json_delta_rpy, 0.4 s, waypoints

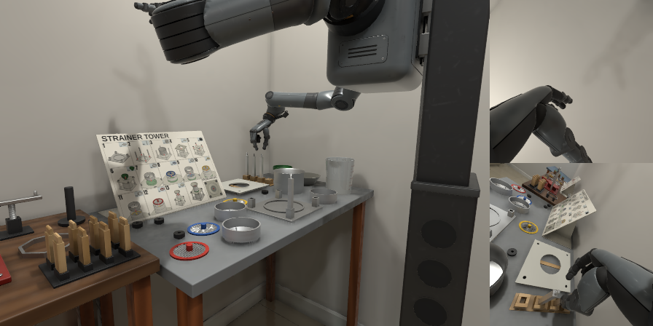R 635 -353 180, -1 -2 -100, 47 88 -2, 16, tips 17 24 124, 25 69 125, 6 44 75, -13 41 66. L 653 231 631, 81 59 4, -59 81 -8, 96, tips 17 13 122, 29 -106 123, 6 -107 125, -18 -107 121. Base. Camera -131 775 312, 60 -79 -15, -80 -60 0

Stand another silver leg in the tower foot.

{"right": {"position": {"x": -1.5, "y": 1.4, "z": -59.8}, "rotation": {"roll": 0.7, "pitch": 0.0, "yaw": 0.0}, "thumb": {"thumb_x": 0.1, "thumb_y": -0.3, "thumb_z": 0.0}, "index": {"index_x": -0.1, "index_y": -0.3, "index_z": 0.0}, "middle": {"middle_x": 0.0, "middle_y": -0.2, "middle_z": -0.2}, "ring": {"ring_x": -0.2, "ring_y": -0.1, "ring_z": -0.2}}, "left": {"position": {"x": 0.0, "y": 0.1, "z": 0.0}}}
